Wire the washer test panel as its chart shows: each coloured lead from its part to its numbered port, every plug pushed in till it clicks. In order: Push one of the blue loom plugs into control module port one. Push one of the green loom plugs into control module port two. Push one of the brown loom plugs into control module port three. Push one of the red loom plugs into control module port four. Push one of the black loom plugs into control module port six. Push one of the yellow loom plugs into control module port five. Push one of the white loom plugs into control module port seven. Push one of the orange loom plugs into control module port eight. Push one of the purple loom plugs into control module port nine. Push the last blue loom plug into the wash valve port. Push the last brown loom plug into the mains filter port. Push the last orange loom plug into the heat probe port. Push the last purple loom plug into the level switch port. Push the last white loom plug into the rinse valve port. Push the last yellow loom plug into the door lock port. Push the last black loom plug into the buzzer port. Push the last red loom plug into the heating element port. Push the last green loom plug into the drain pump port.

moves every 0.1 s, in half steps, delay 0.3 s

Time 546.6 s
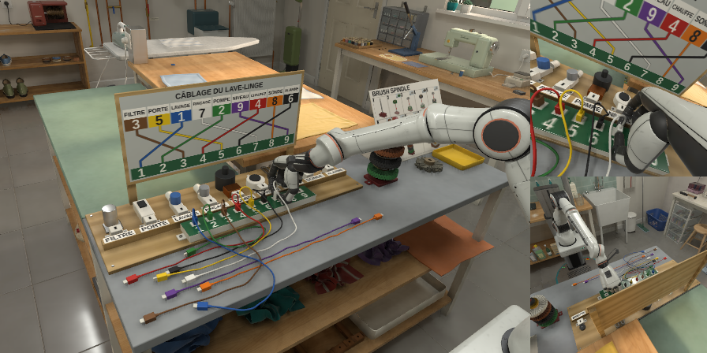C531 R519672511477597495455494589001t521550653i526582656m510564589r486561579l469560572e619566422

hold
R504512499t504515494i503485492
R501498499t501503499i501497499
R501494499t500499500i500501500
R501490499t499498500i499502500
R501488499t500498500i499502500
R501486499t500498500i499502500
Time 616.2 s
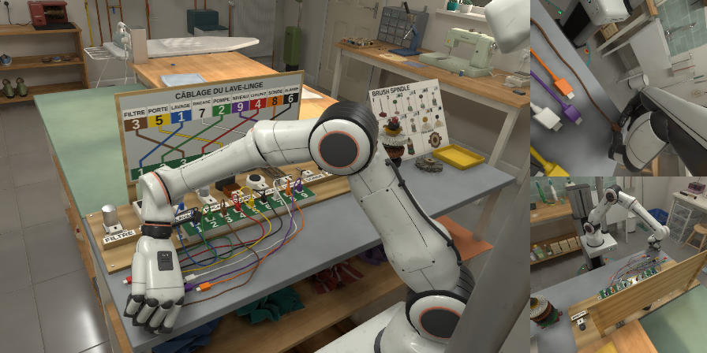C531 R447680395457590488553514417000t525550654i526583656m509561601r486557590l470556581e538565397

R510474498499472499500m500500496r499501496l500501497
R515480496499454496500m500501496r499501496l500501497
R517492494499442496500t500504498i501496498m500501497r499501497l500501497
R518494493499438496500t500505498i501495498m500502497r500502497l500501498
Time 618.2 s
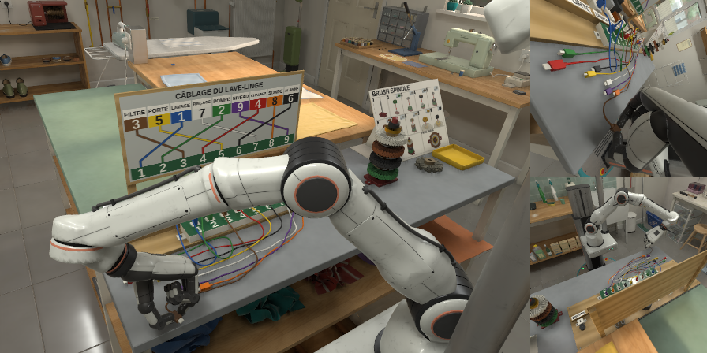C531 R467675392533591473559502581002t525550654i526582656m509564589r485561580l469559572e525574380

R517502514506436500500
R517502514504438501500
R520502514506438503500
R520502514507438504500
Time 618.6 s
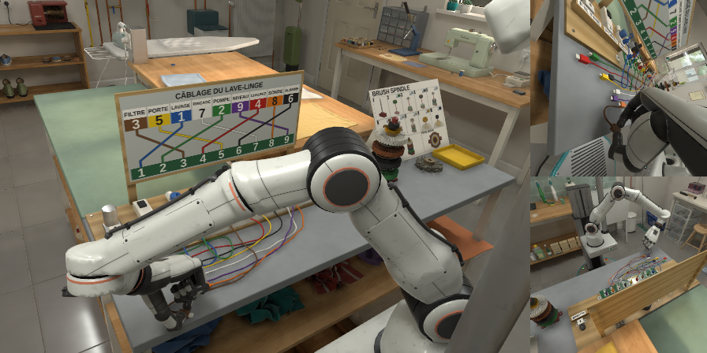C531 R471676396542590495515499599002t525550654i526582656m509564589r485561580l469559572e533567374

R519502512506438503500
R517502514506438503500
R516506513504446504500
R513514510503464503500
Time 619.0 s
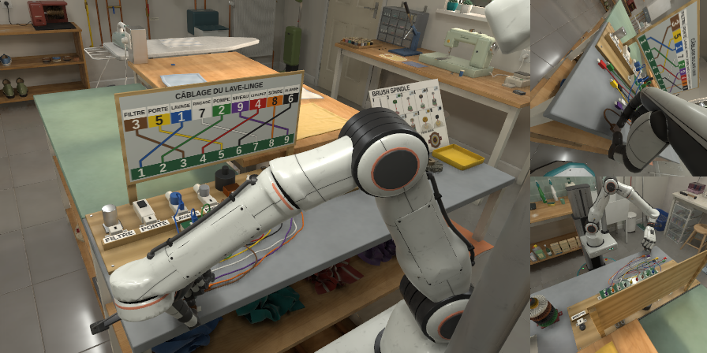C531 R474677400540591514474496597002t525550654i526582656m509564589r485561580l469559572e545558372

R507518504504482496500
R501516499514494483500
R497512494525502471500t500506498i501494497
R496512493531504463500i501493497
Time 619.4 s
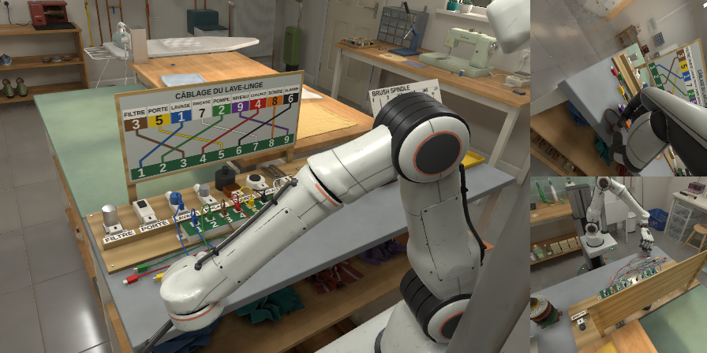C531 R476679404531590532438493579002t525550654i526582656m509564589r485561580l469559572e557552373

R496512496533504460500
R499512496535504459500
R499512496532504459500t503506498
R499514496533506457500
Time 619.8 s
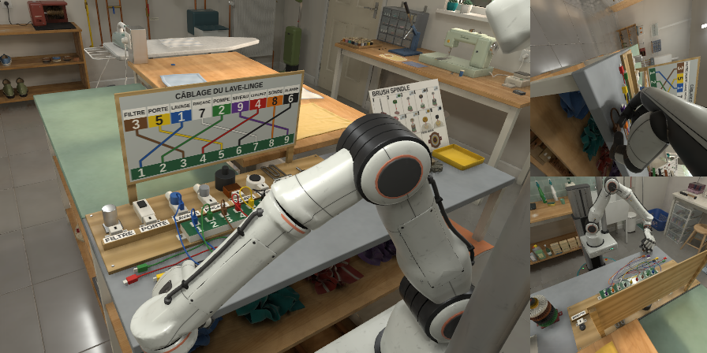C531 R476680404549574547437493577001t523551654i525583657m509564589r485561580l469559572e545559368

R500514497535506459500
R500516497533504457500
R501514499528504463500
R504512499515502479500
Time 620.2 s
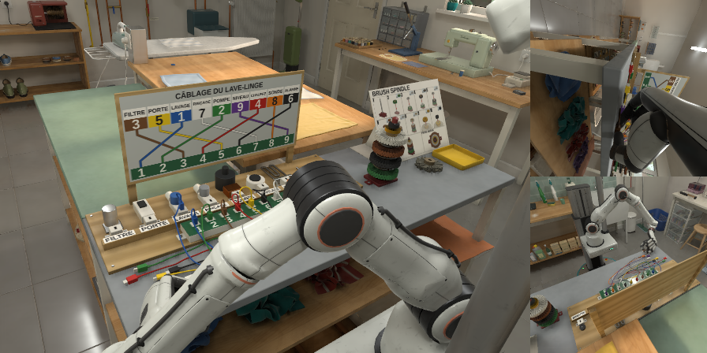C531 R476680404568542559437492578001t522551654i525583657m509564589r485561580l469559572e528574361

R506510500
hold
hold
R507478501489500511500t504508497i502490496m500499501l501500501
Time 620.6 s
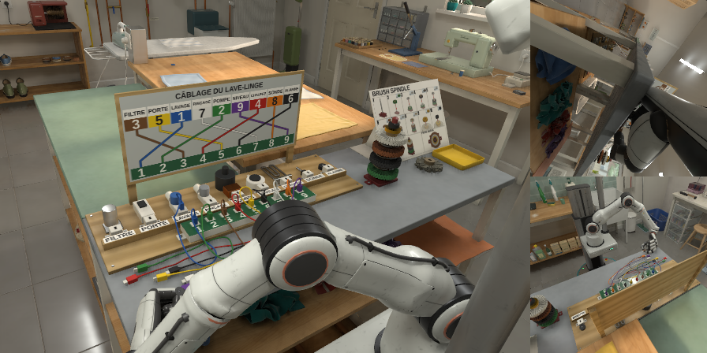C531 R476679404575519563437492577001t522551654i525583657m509564589r485561580l469559572e518588357

R506446506476498527500t505516493i504483491m500499502r500500502l501500502
R496430524468498539500t505524488i505477486r500500501
R485434547464498543500t504524487l501500500
R471438573464500546500t504524487i503476485m500501499r500500498
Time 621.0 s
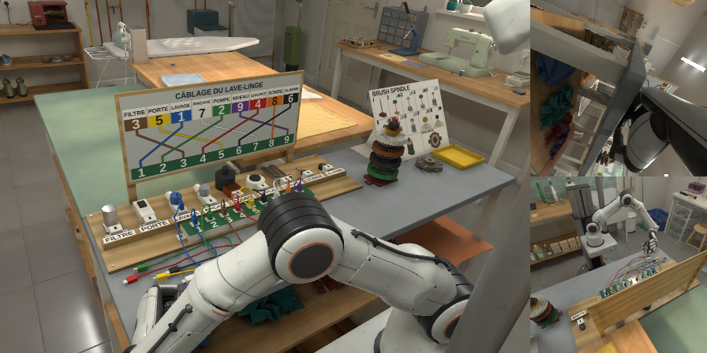C531 R476676404573527562437492577001t523551654i526582657m509564589r485561580l469559572e520585358

R462442588464500546500l500500499
R459446594465500544500
R459446597465500547500
R459450597467500549500
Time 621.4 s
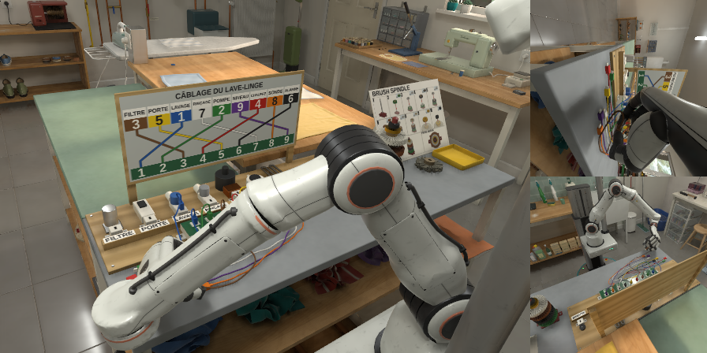C531 R471665415558563551439493579001t523551654i526582657m509564590r486561580l469559573e538563369

R460452595468500547500
R459456597468500547500
R457464598467500549500
R453482602468500550500
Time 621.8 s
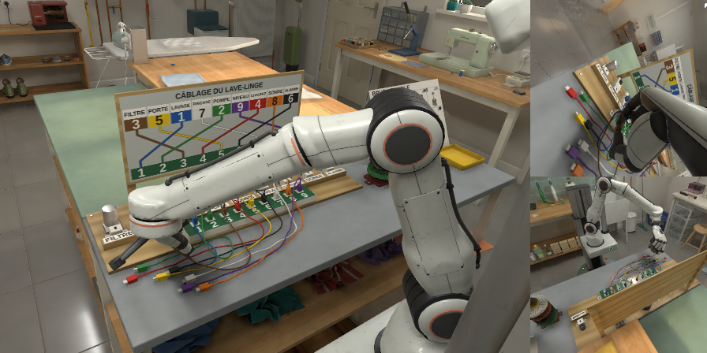C531 R460656435533590530442494581001t523551654i527582657m509564590r486561580l468559572e553553381

R450498603470500549500
R453512594474500544500
R457522584479502536500
R466536570489502523500
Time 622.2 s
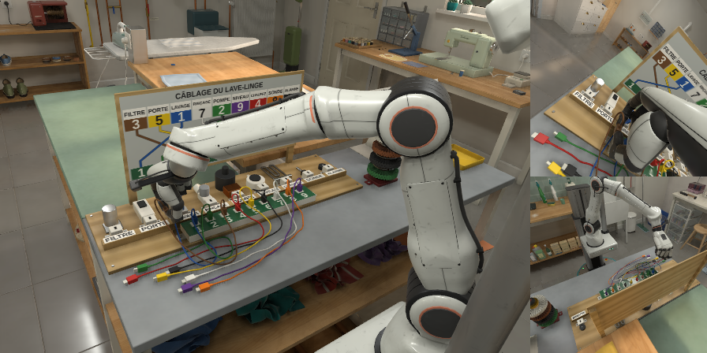C531 R447651455500600505444496583001t523551654i527582657m509564590r486561580l468559572e561551390

R474544550497500511500
R486530526
R497512509
hold
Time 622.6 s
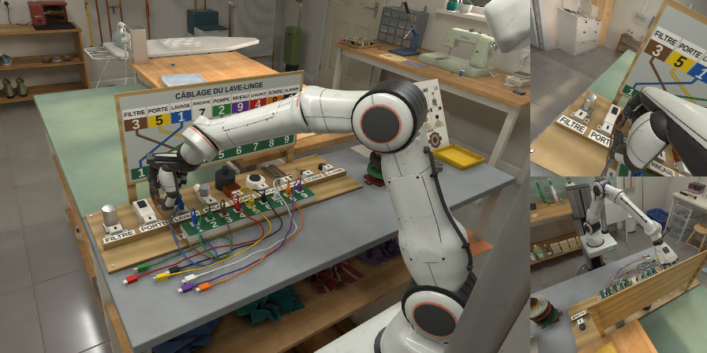C531 R437657471480598492445496584001t523551654i527582657m509564590r486561580l468559572e555555400

R503500500501502501500t504521490i503480488m500500498r500501499l501501499
R503500500t504516492i502483491m500501497r500502497l500501498
Rt503512495i501488494l500501498
Rt503511495r500501499l501500500
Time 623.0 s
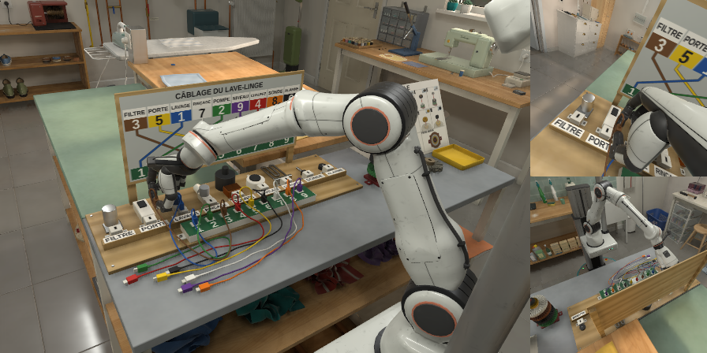C531 R436660473478597492446495584001t523551654i527582657m509564590r486561580l468559572e552557403

Rm500499501r500500501
hold
hold
hold
R490514502499500499500
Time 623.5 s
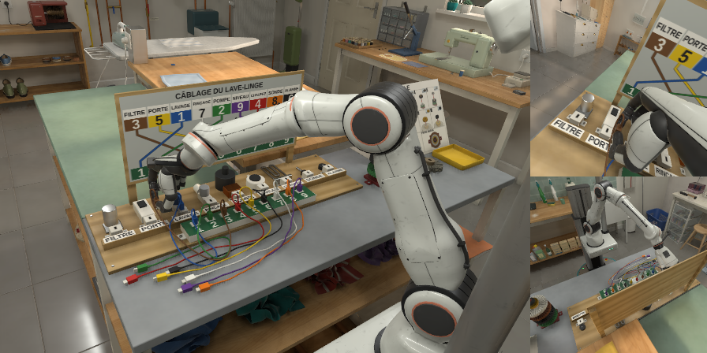C531 R436660473478597492446495584001t524551654i525582657m509564587r486562578l469560571e552557403

R479528505499502499500
R475536506497504497500t502513494m500500501r499499500l500499501
R477528506
R486520503500502500500t502512495
R496516501
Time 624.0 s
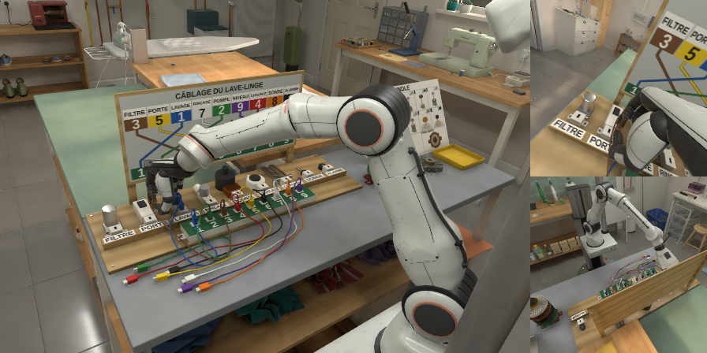C531 R433663474479597492446496584001t524551654i525582657m509564588r486562579l469560571e549560404

R500510503
R500508503
R501508501
R503510500t503513494i503487493
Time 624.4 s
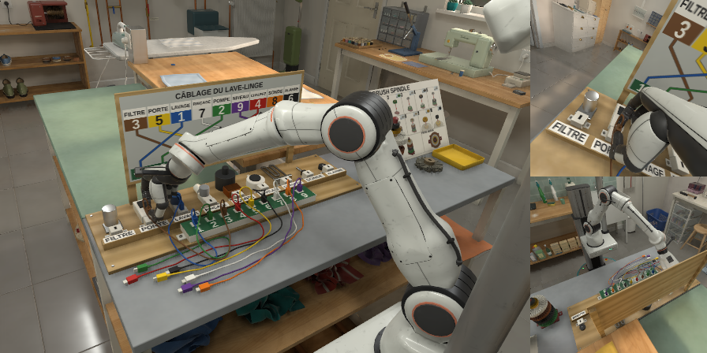C531 R430669475480598491448498585001t523551654i525582657m509564589r485561579l468559572e544563407

R504512499t503516493i503485492
R503516497t503518492i503482491
R503518497t503520490i503480489
R503520497t504523489i504478488
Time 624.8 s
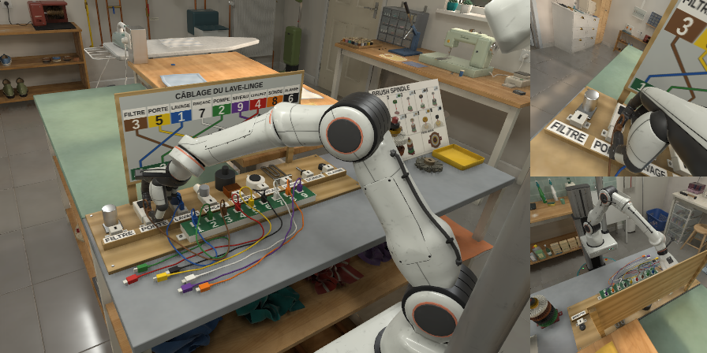C531 R429670475480598491448497585001t523551654i526582657m509564589r485561579l468559572e544564407

R503520497t504525487i503476485
Rt503525488i498477486
Ri501477486
hold
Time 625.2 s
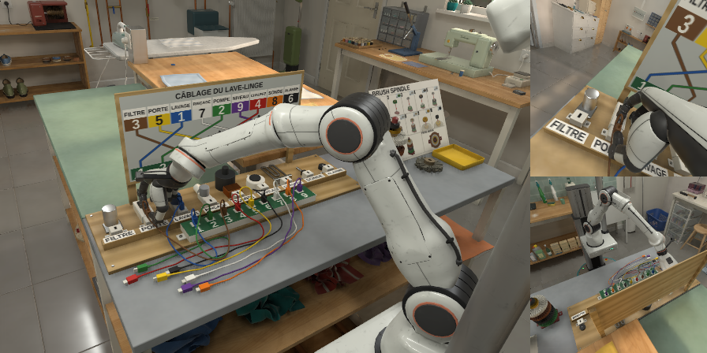C531 R430671475480598492448497585001t525551654i532581656m509564589r485561579l468559572e543564407

hold
hold
R503506497t505523489i504479487m500500501r500500501l501500501
R501496496t504512495i502488493m500498507r500498506l501500504
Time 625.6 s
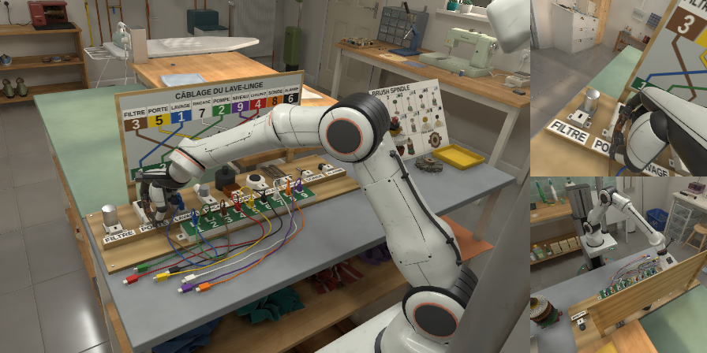C531 R429671475479598492448496585001t522551654i527582657m509564589r485561579l468559572e543564407

Rt502500499i500500498m500501510r501497512l502497509
R503496497t502496501i499504500m500499513r500499508l501498507
Rt502495501i499505500r500500503l500499505
R501494499500498500500m500498506r500500503l500499504
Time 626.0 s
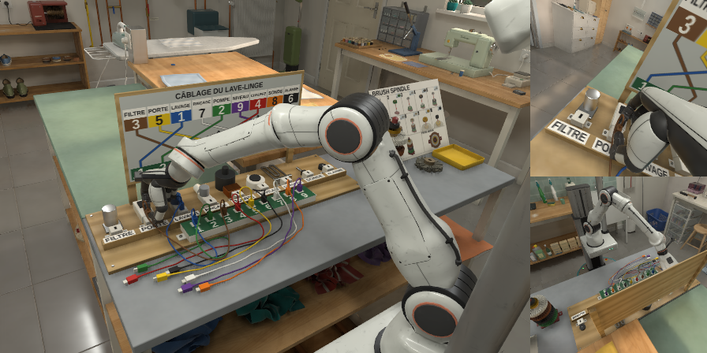C531 R429671475480598491448497585001t522551654i525582657m509563591r485560581l469559573e543564407

R500486500504494493500t500499500i500501500m500500502l500500503
R501476501507488487500i500499500m500500501r500500503l501500502
R501478499510474487500r500499502l501500501
R501488499510460490500l501499501
